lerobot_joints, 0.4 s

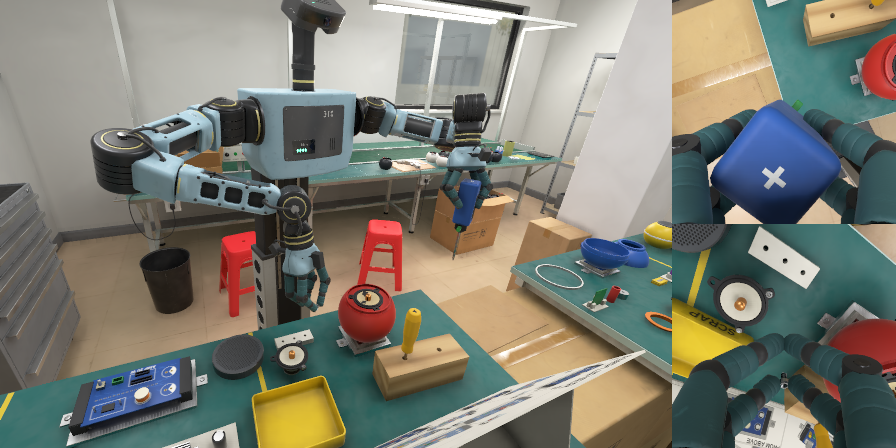R joints 80 62 -100 124 66 -68 -42, 419 -199 156, 19 7 -98, -32 95 0, 0, tips 19 -7 131, 19 7 130, -19 11 131, -19 -11 131. L joints 69 53 -54 114 77 -98 113, 489 199 332, 26 -12 -96, -50 -86 -3, 30, tips 20 22 129, 19 -24 130, -19 -15 129, -19 12 127. Torso joints 914. Base. Camera 897 -499 614, -72 54 -43, 58 81 4
{"right_j1.pos": 79.5, "right_j2.pos": 62.4, "right_j3.pos": -100.3, "right_j4.pos": 123.9, "right_j5.pos": 65.6, "right_j6.pos": -68.3, "right_j7.pos": -42.2, "right_grip.pos": 0, "right_thumb_x.pos": 18.9, "right_thumb_y.pos": -6.6, "right_thumb_z.pos": 130.6, "right_index_x.pos": 18.6, "right_index_y.pos": 7.2, "right_index_z.pos": 130.3, "right_middle_x.pos": -18.6, "right_middle_y.pos": 10.6, "right_middle_z.pos": 131.3, "right_ring_x.pos": -18.6, "right_ring_y.pos": -10.5, "right_ring_z.pos": 130.9, "left_j1.pos": 68.9, "left_j2.pos": 53.4, "left_j3.pos": -54.0, "left_j4.pos": 113.9, "left_j5.pos": 77.1, "left_j6.pos": -97.8, "left_j7.pos": 113.0, "left_grip.pos": 27, "left_thumb_x.pos": 19.6, "left_thumb_y.pos": 21.5, "left_thumb_z.pos": 129.3, "left_index_x.pos": 18.6, "left_index_y.pos": -24.5, "left_index_z.pos": 130.5, "left_middle_x.pos": -18.6, "left_middle_y.pos": -15.4, "left_middle_z.pos": 128.5, "left_ring_x.pos": -18.6, "left_ring_y.pos": 12.1, "left_ring_z.pos": 126.8, "t1.pos": 914.1, "forward.pos": 0.0, "left.pos": 0.0, "turn_left.pos": 0.0}

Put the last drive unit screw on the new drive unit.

{"right_j1.pos": 75.4, "right_j2.pos": 73.7, "right_j3.pos": -104.1, "right_j4.pos": 115.3, "right_j5.pos": 74.6, "right_j6.pos": -54.5, "right_j7.pos": -97.3, "right_grip.pos": 0, "right_thumb_x.pos": 18.9, "right_thumb_y.pos": -4.9, "right_thumb_z.pos": 129.5, "right_index_x.pos": 18.6, "right_index_y.pos": 5.0, "right_index_z.pos": 129.3, "right_middle_x.pos": -18.6, "right_middle_y.pos": 5.5, "right_middle_z.pos": 129.3, "right_ring_x.pos": -18.6, "right_ring_y.pos": -5.5, "right_ring_z.pos": 128.9, "left_j1.pos": 69.0, "left_j2.pos": 53.3, "left_j3.pos": -54.0, "left_j4.pos": 113.9, "left_j5.pos": 77.1, "left_j6.pos": -97.9, "left_j7.pos": 113.1, "left_grip.pos": 13, "left_thumb_x.pos": 18.6, "left_thumb_y.pos": -0.5, "left_thumb_z.pos": 119.3, "left_index_x.pos": 19.6, "left_index_y.pos": 11.5, "left_index_z.pos": 113.5, "left_middle_x.pos": -18.6, "left_middle_y.pos": 12.5, "left_middle_z.pos": 112.5, "left_ring_x.pos": -18.6, "left_ring_y.pos": -10.9, "left_ring_z.pos": 113.8, "t1.pos": 914.2, "forward.pos": 0.0, "left.pos": 0.0, "turn_left.pos": 0.0}
